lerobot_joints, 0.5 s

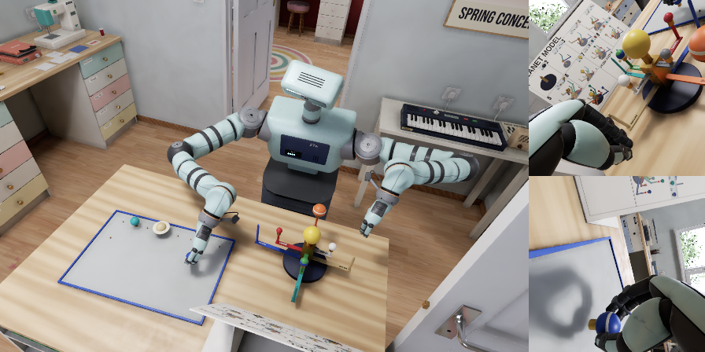R joints 84 57 -56 98 70 -103 72, 664 -228 48, 15 -44 -88, 98 16 9, 22, tips 13 22 105, 20 56 105, 6 57 105. L joints 70 98 -30 131 112 -82 66, 469 256 132, 0 0 -100, -95 30 0, 0, tips 13 -35 104, 20 -42 105, 5 -41 105. Torso joints 134. Base. Camera 1153 86 888, -72 -17 -67, -28 96 7
{"right_j1.pos": 84.3, "right_j2.pos": 57.0, "right_j3.pos": -56.3, "right_j4.pos": 98.3, "right_j5.pos": 69.5, "right_j6.pos": -103.3, "right_j7.pos": 71.6, "right_grip.pos": 28, "right_thumb_x.pos": 13.2, "right_thumb_y.pos": 21.6, "right_thumb_z.pos": 104.6, "right_index_x.pos": 20.4, "right_index_y.pos": 56.3, "right_index_z.pos": 104.9, "right_middle_x.pos": 5.8, "right_middle_y.pos": 56.5, "right_middle_z.pos": 105.4, "left_j1.pos": 69.5, "left_j2.pos": 98.4, "left_j3.pos": -29.9, "left_j4.pos": 131.2, "left_j5.pos": 112.0, "left_j6.pos": -82.2, "left_j7.pos": 65.6, "left_grip.pos": 0, "left_thumb_x.pos": 12.7, "left_thumb_y.pos": -34.8, "left_thumb_z.pos": 104.5, "left_index_x.pos": 19.6, "left_index_y.pos": -41.7, "left_index_z.pos": 105.2, "left_middle_x.pos": 5.3, "left_middle_y.pos": -41.0, "left_middle_z.pos": 105.0, "t1.pos": 134.4, "forward.pos": 0.0, "left.pos": 0.0, "turn_left.pos": 0.0}

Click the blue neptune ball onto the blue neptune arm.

{"right_j1.pos": 83.8, "right_j2.pos": 56.5, "right_j3.pos": -56.7, "right_j4.pos": 98.1, "right_j5.pos": 68.5, "right_j6.pos": -103.0, "right_j7.pos": 71.7, "right_grip.pos": 9, "right_thumb_x.pos": 14.2, "right_thumb_y.pos": 30.8, "right_thumb_z.pos": 101.6, "right_index_x.pos": 19.4, "right_index_y.pos": 52.4, "right_index_z.pos": 103.9, "right_middle_x.pos": 4.8, "right_middle_y.pos": 51.6, "right_middle_z.pos": 103.4, "left_j1.pos": 69.5, "left_j2.pos": 98.4, "left_j3.pos": -29.9, "left_j4.pos": 131.2, "left_j5.pos": 112.0, "left_j6.pos": -82.2, "left_j7.pos": 65.6, "left_grip.pos": 0, "left_thumb_x.pos": 12.8, "left_thumb_y.pos": -38.1, "left_thumb_z.pos": 103.5, "left_index_x.pos": 19.0, "left_index_y.pos": -39.7, "left_index_z.pos": 104.4, "left_middle_x.pos": 5.1, "left_middle_y.pos": -39.5, "left_middle_z.pos": 104.2, "t1.pos": 134.4, "forward.pos": 0.0, "left.pos": 0.1, "turn_left.pos": 0.0}
